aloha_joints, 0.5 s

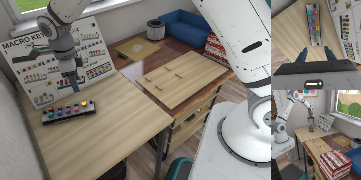R joints -7 37 92 0 50 -38, 641 69 160, 1 0 -100, 70 -71 1, 60. Torso joints 483. Base. Camera 202 366 577, 37 -61 -70, -87 -49 -4
[-0.118, 0.651, 1.607, 0.000, 0.873, -0.662, 0.55, 0.483, 0.000, 0.000, 0.000]

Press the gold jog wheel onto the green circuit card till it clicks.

[-0.119, 0.642, 1.603, 0.000, 0.886, -0.662, 0.55, 0.483, 0.000, 0.000, 0.000]
